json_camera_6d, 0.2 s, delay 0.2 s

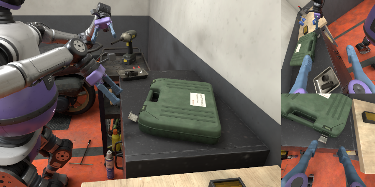R -89 6 746, 63 69 34, -4 47 -88, 60. L -190 -287 1049, 10 87 -48, -97 19 15, 100. Camera 485, 2 -88 -47
{"right": {"position": [-0.089, 0.006, 0.746], "rotation": [0.772, -0.545, -0.326, -0.038, 0.472, -0.881], "gripper": 0.060}, "left": {"position": [-0.190, -0.287, 1.049], "rotation": [-0.224, -0.446, -0.866, -0.970, 0.192, 0.151], "gripper": 0.100}}

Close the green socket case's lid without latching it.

{"right": {"position": [-0.090, 0.005, 0.745], "rotation": [0.776, -0.543, -0.321, -0.036, 0.470, -0.882], "gripper": 0.060}, "left": {"position": [-0.189, -0.287, 1.049], "rotation": [-0.223, -0.446, -0.867, -0.970, 0.192, 0.151], "gripper": 0.100}}
